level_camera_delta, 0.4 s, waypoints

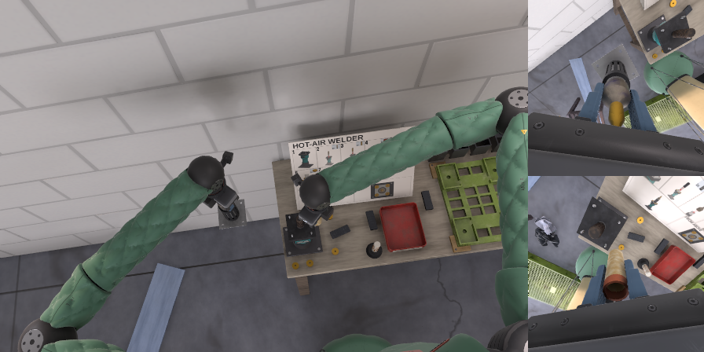R 10 1294 391, 0 100 0, 62 0 79, 26. L -248 1185 408, 1 100 1, 79 0 -62, 37. Camera 1621, -11 92 37, 99 11 0

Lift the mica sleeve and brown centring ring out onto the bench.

R597635476500500500486 L500499500500500500492
